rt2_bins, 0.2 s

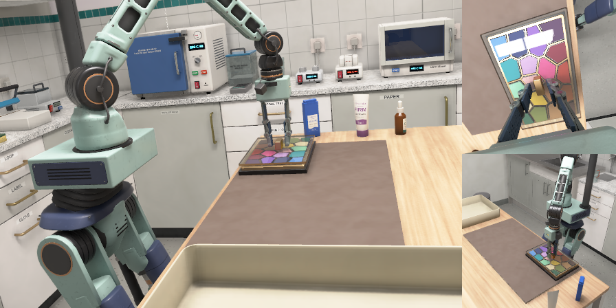R 417 327 76, 1 1 -100, -100 -2 -1, 38. Base. Camera 683 -1064 447, -28 92 -27, 96 25 -12

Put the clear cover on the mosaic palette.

0 127 127 150 128 128 128 185 128 128 128
